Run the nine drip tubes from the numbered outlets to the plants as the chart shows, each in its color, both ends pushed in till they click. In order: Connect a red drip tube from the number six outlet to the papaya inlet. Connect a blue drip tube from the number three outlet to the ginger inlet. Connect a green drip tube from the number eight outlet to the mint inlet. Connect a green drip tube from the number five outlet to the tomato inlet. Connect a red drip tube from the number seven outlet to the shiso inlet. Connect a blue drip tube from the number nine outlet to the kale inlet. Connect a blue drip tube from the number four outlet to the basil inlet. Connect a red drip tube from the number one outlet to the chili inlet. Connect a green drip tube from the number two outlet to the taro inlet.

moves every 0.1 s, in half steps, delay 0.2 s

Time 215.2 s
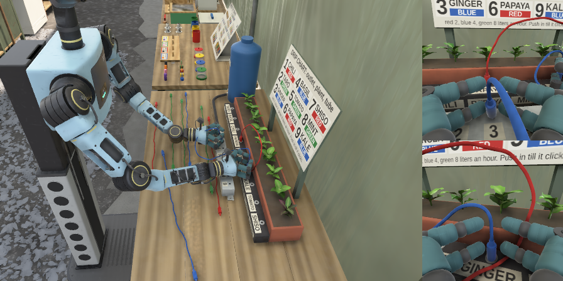C540 R547712481594501533533498406019t519482609i519518609m481518609r481482609e443674420 L523712521600500499499500400014t519515609i519484609m481485609r481515609e410682561

hold
Rr500501500
hold
L498498501
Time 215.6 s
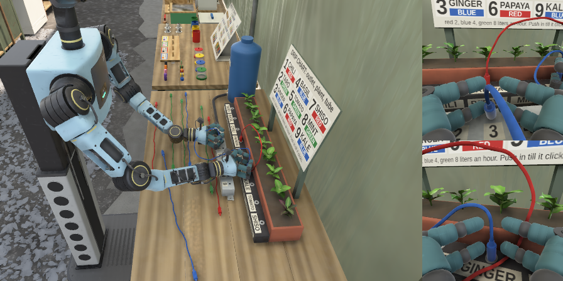C540 R547711481594501533533498406019t519482609i519518609m481518609r481482609e443674420 L523712521600500499499500400014t519515609i519484609m481485609r481515609e410682561

L494494502
L490488502
Rr500499500 L488484502
Rm500500499 L490484502
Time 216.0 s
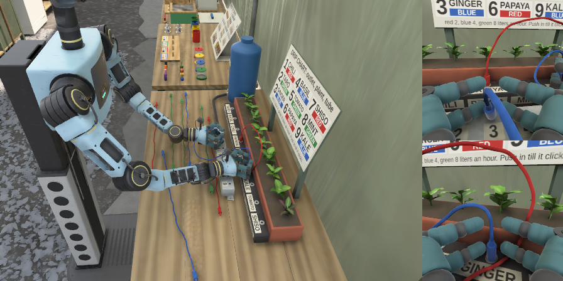C540 R547712481594501533533498406019t519482609i519518609m481518609r481483609e443674420 L523712521600500499499500400014t519515609i519484609m481485609r481515609e409682561

L492488501
hold
R498498501m500501500
Rm500501501 L498498501
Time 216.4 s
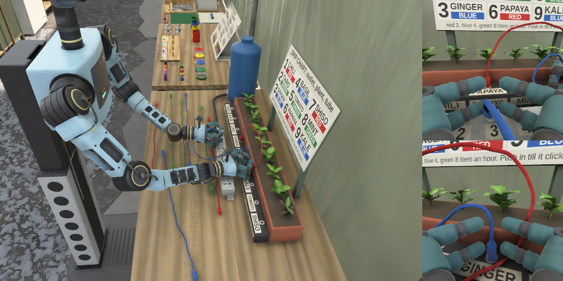C540 R547711481594501533533498406019t519482609i519518609m481517608r481482609e443674420 L521709521600500499499500400014t519515609i519484609m481485609r481515609e407682562

Lt500495500i500505500m500505500r500495500
hold
Lt500495500i500505500m500505500r500495500
Lt500495500i500505500m500505500r500495500
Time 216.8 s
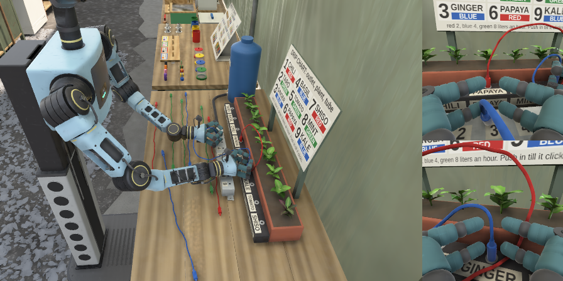C540 R547711481594501533533498406019t519482609i519518609m481518609r481482609e443674420 L521709521600500499499500400010t519513609i519486609m481487609r481513609e407682563

Lt500495500i500505500m500505500r500495500
Lt500495500i500505500m500505500r500495500
Lt500499499i500501499m500501499r500499499
Rm500500501 Lt500498498i500503498m500503498r500497498
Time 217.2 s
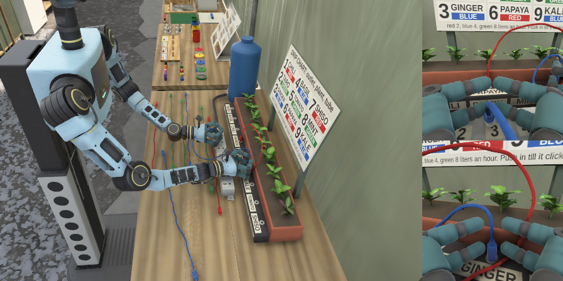C540 R547711481594501533533498406019t519482609i519518609m481518609r481482609e443674420 L521709521600500499499500400000t519507609i519492609m481492609r481508609e407682563

Lt500498498m500503498
hold
Lt500498499
hold
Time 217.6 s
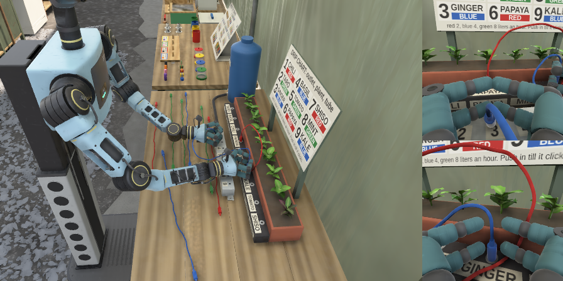C540 R547711481594501533533498406019t519482609i519518609m481517609r481482609e443674420 L521709521600500499499500400000t519506609i519493609m481494609r481506609e407682563

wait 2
Lt500502499i500499499m500499499r500501499
Lt500508500i500493500m500493500r500507500
Lt500510500i500491500m500491500r500509500
Rm500501500
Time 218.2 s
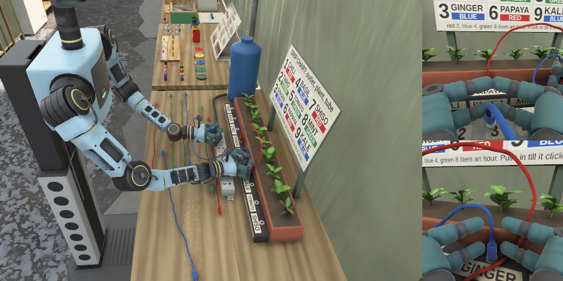C540 R547711481594501533533498406019t519482609i519518609m481517609r481482609e443674420 L521709521600500499499500400001t519508608i519491608m481492609r481508608e407682563

Lm500495500
hold
hold
hold
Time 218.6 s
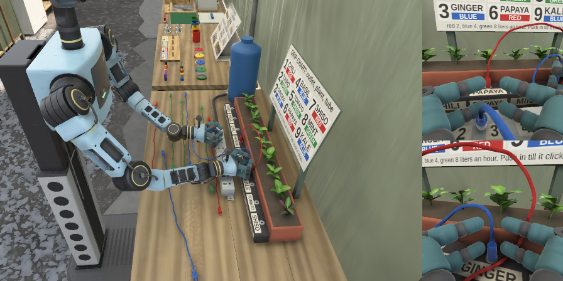C540 R547711481594501533533498406019t519482609i519518609m481518609r481482609e443674420 L521709521600500499499500400016t519516609i519484609m481484609r481515609e407682563

L496500500500500504500
L493502498499500509500
Rm500501501 L491502499500500511500
L491502499500500511500
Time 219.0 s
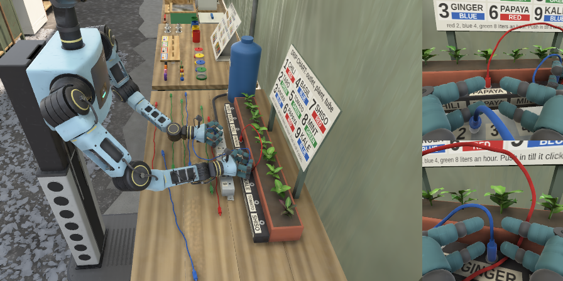C540 R548711481594501533533498406019t519482609i519518609m481518609r481482609e443674420 L521710521600502499499500400016t519516609i519484609m481484609r481516609e407682563

L491502499501500513500
L491502499500500511500
hold
L496500500500500504500
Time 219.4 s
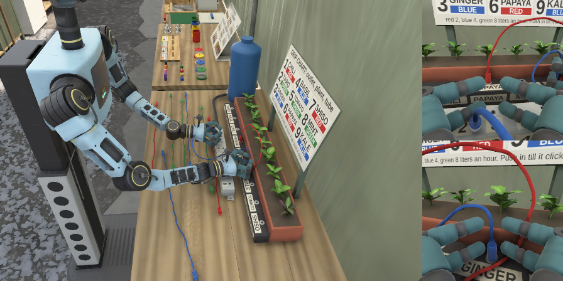C540 R547711481594501533533498406019t519482609i519518609m481518609r481482609e443674420 L520710521600507499499500400016t519516609i519484609m481484609r481516609e405682563

Rr500501500
hold
hold
hold
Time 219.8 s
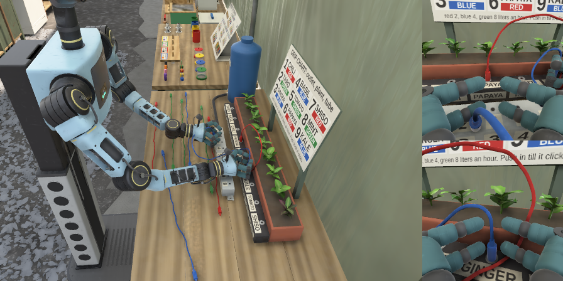C540 R547711481594501533533498406019t519482609i519518609m481518609r481483609e443674420 L519710521599510499499500400016t519516609i519484609m481484609r481516609e404682562

hold
Rm500500499r500499501
L496496500
L487488501498502501500
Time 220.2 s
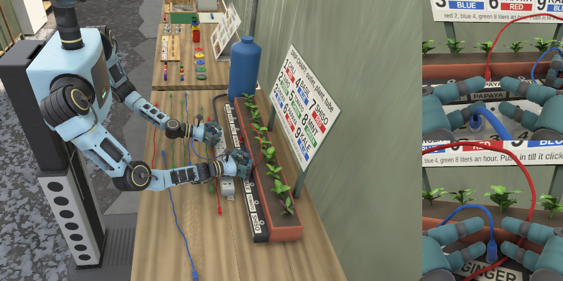C540 R547711481594501533533498406019t519482609i519518609m481518609r481483609e443674420 L519711521599510499499500400016t519516609i519484609m481484609r481516609e404682562

Rr500499500 L482480503497508503500
Rm500500501 L480478503490522508500
L482480503485538512500
L482484503480552514500
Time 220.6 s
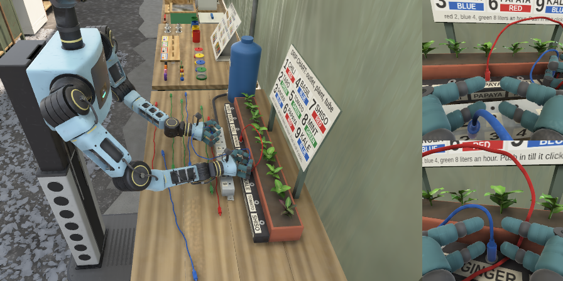C540 R547711481594501533533498406019t519482609i519518609m481518608r481482610e443674420 L517709521599512495495498400016t519516609i519484609m481484609r481516609e401682565

Rr500500499 L480484503480562516500
L478486504483568517500
L474488504489570517500
L470490505497572516500
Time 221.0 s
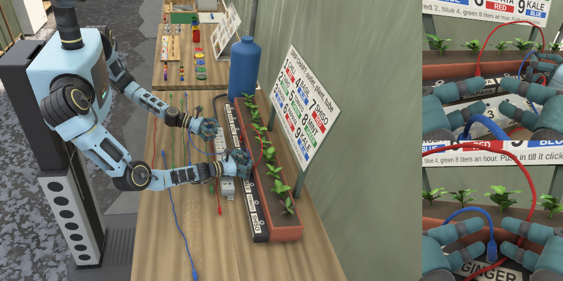C540 R547711481594501533533498406019t519482609i519518609m481517609r481482609e444674420 L514707521592518466468487406016t519516609i519484609m481484609r481516609e401676578

L465494505508572514500
L463496505520570514500
L461502504534566515500
L460506507546560515500
